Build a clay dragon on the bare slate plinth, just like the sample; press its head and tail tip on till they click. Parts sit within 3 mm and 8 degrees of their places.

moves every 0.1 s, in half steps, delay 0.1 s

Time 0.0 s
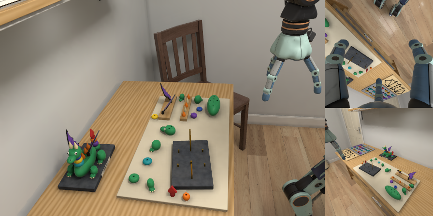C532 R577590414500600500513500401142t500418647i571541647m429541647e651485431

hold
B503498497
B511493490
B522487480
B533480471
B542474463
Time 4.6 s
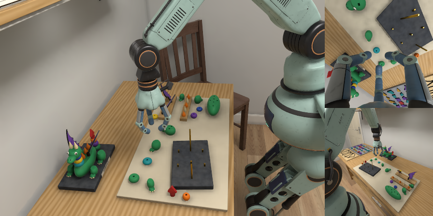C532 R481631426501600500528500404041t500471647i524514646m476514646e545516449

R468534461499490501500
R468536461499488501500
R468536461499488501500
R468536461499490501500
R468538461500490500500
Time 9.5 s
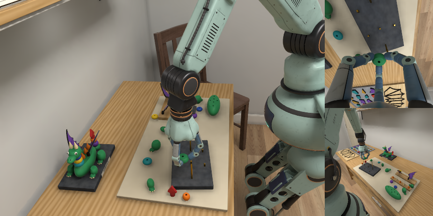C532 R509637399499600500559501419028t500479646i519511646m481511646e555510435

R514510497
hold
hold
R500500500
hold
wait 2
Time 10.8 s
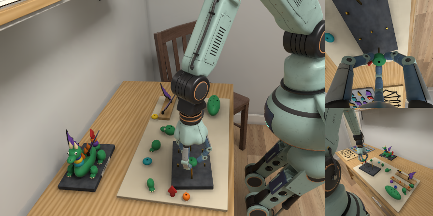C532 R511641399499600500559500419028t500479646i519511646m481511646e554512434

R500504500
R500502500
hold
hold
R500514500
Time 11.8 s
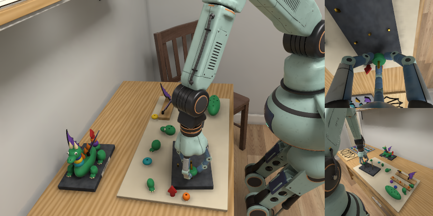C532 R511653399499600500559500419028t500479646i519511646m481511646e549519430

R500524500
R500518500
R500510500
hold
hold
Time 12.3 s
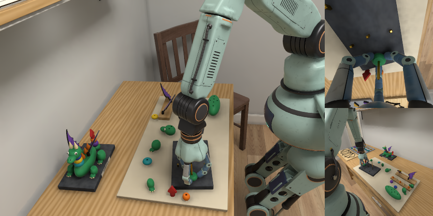C532 R511656398499600500559500419029t500478647i520511646m480511646e548521429

Rt500507498i493495497m508495497
Rt500501500i499500500m501500500
Rt500498500i502501500m498501500
Rt500496500i503502500m497502500
Rt500496500i504502500m496502500
hold
Rt500497500i501500500m499500500
hold
R500492500
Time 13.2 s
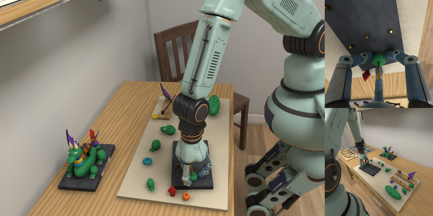C532 R511657399499600500559500419039t500473647i524514646m476514646e547522429

R500478500i500501500m500501500
R500458500i501501500m499501500
R499434501500504500500
R501418516500514500500
R506412538501526499500
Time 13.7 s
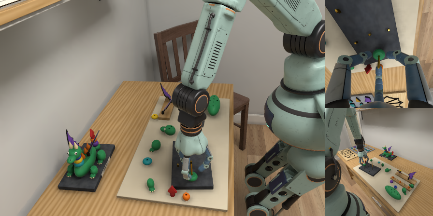C532 R511643400498600499555500416041t500472647i525514646m475514646e554512434

R510418565500540497500
R514430592499550499500
R515444611500558500500
R518460619501564499500
R519472623500570497500
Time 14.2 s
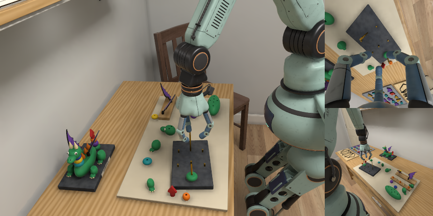C532 R515626425499600499510499400041t500472647i525514646m475514646e566498452

R518480625500576497500
R519488626501578499500
R519496626501580499500
R518502628501582499500
R519508629501584499500
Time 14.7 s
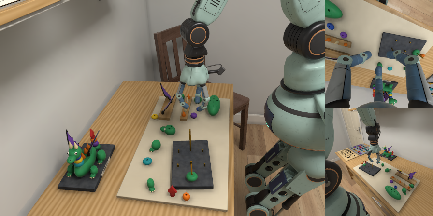C532 R520623456499600498447498415041t500472647i525514646m475514646e574492466

R518514628501582499500
R519520629503580497500
R519526626503578497500
R518534625503574500500
R518544622503568500500
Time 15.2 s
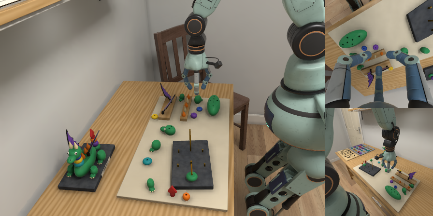C532 R525627490499600498403499474041t500472647i525514646m475514646e572494478

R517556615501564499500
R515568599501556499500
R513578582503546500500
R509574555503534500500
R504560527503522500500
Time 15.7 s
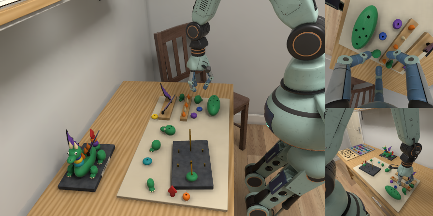C532 R529644516499600499403500525041t500472647i525514646m475514646e560506494

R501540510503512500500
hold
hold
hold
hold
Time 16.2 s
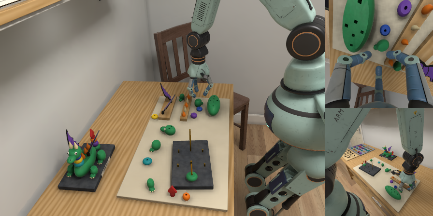C532 R529651518500600500406500533041t500472647i525514646m475514646e557509497

hold
R503476497
R509448494
R520432489
R530428482
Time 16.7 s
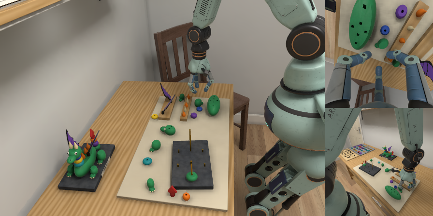C532 R531642517499600500406499533041t500472647i525514646m475514646e564503492

R539430477
R543438472
R537454475
R529468483
R516484490
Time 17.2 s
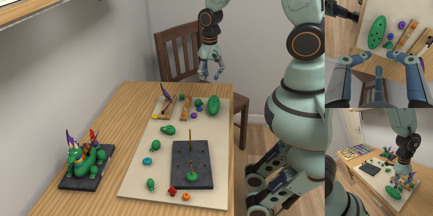C532 R541627511499600500406499533041t500472647i525514646m475514646e580492482

hold
hold
R499500501
hold
hold
R487516501500510500500t500501500
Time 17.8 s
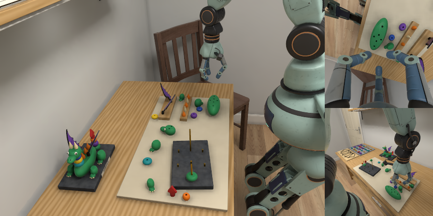C532 R542626510499600500406500533041t500472647i525514646m475514646e580491482

R472536502500520500500t500505499i495497499m505497499
R457560505500538500500t500501500i500500501m500499500
R449574505500552500500t500505498i494497498m506496498
R456578504500554500500t500498501i501501501m499501501
R469572502500546503500t500498501m499501501
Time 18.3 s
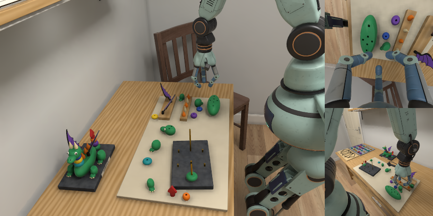C532 R532640511500600500420500561033t500476646i521512646m479512645e563502490

R482554501500532503500t500497501
R492538500501520501500i501500500
R497520500
hold
hold
